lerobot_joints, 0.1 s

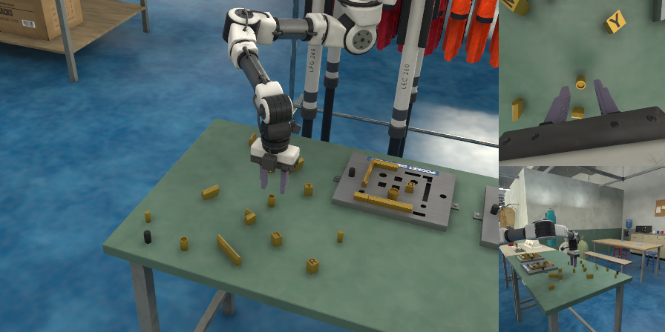R joints 55 100 -99 99 99 -80 44, 758 -56 62, -1 0 -100, 3 100 0, 41. Torso joints 661. Base. Camera 1845 324 927, -76 -31 -57, -39 92 1
{"j1.pos": 54.6, "j2.pos": 99.7, "j3.pos": -99.3, "j4.pos": 98.6, "j5.pos": 98.9, "j6.pos": -79.8, "j7.pos": 43.8, "grip.pos": 37, "t1.pos": 660.6, "forward.pos": 0.0, "left.pos": 0.0, "turn_left.pos": 0.0}

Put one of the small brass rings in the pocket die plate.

{"j1.pos": 54.4, "j2.pos": 99.0, "j3.pos": -99.9, "j4.pos": 98.1, "j5.pos": 97.8, "j6.pos": -79.2, "j7.pos": 43.6, "grip.pos": 37, "t1.pos": 660.7, "forward.pos": -0.2, "left.pos": 0.0, "turn_left.pos": 0.0}
